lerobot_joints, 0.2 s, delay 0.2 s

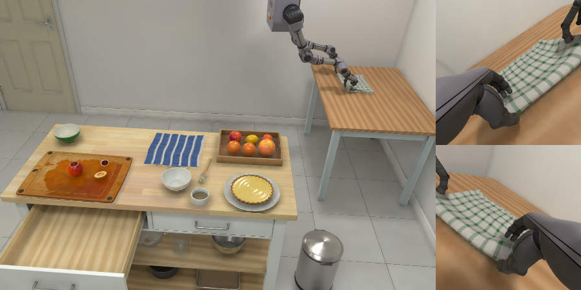R joints 20 -9 60 9 -39 -10, 601 -131 52, 7 20 -98, 99 14 10, 51, tips 15 14 124, 23 80 125, 5 80 125, -11 40 66, -27 38 60. L joints 23 -10 57 10 -39 -16, 605 120 49, 6 -16 -99, -97 23 -10, 44, tips 15 -18 124, 23 -76 125, 5 -76 125, -11 -40 66, -27 -37 59. Torso joints 574. Base. Camera -674 -2875 1452, 6 81 -58, 100 -6 2
{"right_j1.pos": 20.3, "right_j2.pos": -9.2, "right_j3.pos": 59.8, "right_j4.pos": 8.8, "right_j5.pos": -38.8, "right_j6.pos": -9.5, "right_grip.pos": 53, "right_thumb_x.pos": 14.9, "right_thumb_y.pos": 13.8, "right_thumb_z.pos": 124.2, "right_index_x.pos": 23.5, "right_index_y.pos": 79.6, "right_index_z.pos": 125.0, "right_middle_x.pos": 5.0, "right_middle_y.pos": 79.6, "right_middle_z.pos": 124.8, "right_ring_x.pos": -11.3, "right_ring_y.pos": 40.4, "right_ring_z.pos": 66.3, "right_little_x.pos": -27.1, "right_little_y.pos": 37.9, "right_little_z.pos": 59.7, "left_j1.pos": 22.5, "left_j2.pos": -9.9, "left_j3.pos": 56.6, "left_j4.pos": 9.6, "left_j5.pos": -39.1, "left_j6.pos": -16.1, "left_grip.pos": 45, "left_thumb_x.pos": 15.0, "left_thumb_y.pos": -17.6, "left_thumb_z.pos": 124.4, "left_index_x.pos": 23.1, "left_index_y.pos": -76.1, "left_index_z.pos": 125.0, "left_middle_x.pos": 5.0, "left_middle_y.pos": -76.1, "left_middle_z.pos": 125.2, "left_ring_x.pos": -11.3, "left_ring_y.pos": -40.0, "left_ring_z.pos": 65.8, "left_little_x.pos": -27.0, "left_little_y.pos": -37.4, "left_little_z.pos": 59.5, "t1.pos": 574.0, "forward.pos": 0.0, "left.pos": 0.0, "turn_left.pos": 0.0}

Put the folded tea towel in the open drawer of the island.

{"right_j1.pos": 21.7, "right_j2.pos": -9.5, "right_j3.pos": 52.1, "right_j4.pos": 6.2, "right_j5.pos": -32.2, "right_j6.pos": -8.8, "right_grip.pos": 53, "right_thumb_x.pos": 15.0, "right_thumb_y.pos": 14.1, "right_thumb_z.pos": 124.2, "right_index_x.pos": 23.1, "right_index_y.pos": 79.3, "right_index_z.pos": 125.0, "right_middle_x.pos": 5.0, "right_middle_y.pos": 79.1, "right_middle_z.pos": 124.8, "right_ring_x.pos": -11.5, "right_ring_y.pos": 40.4, "right_ring_z.pos": 66.4, "right_little_x.pos": -27.3, "right_little_y.pos": 37.8, "right_little_z.pos": 59.2, "left_j1.pos": 24.6, "left_j2.pos": -10.1, "left_j3.pos": 48.2, "left_j4.pos": 8.2, "left_j5.pos": -32.1, "left_j6.pos": -15.5, "left_grip.pos": 46, "left_thumb_x.pos": 15.1, "left_thumb_y.pos": -17.4, "left_thumb_z.pos": 124.4, "left_index_x.pos": 23.5, "left_index_y.pos": -76.2, "left_index_z.pos": 125.0, "left_middle_x.pos": 5.0, "left_middle_y.pos": -75.9, "left_middle_z.pos": 125.2, "left_ring_x.pos": -11.6, "left_ring_y.pos": -40.0, "left_ring_z.pos": 65.9, "left_little_x.pos": -27.4, "left_little_y.pos": -38.0, "left_little_z.pos": 59.1, "t1.pos": 574.0, "forward.pos": 0.1, "left.pos": 0.0, "turn_left.pos": 0.0}
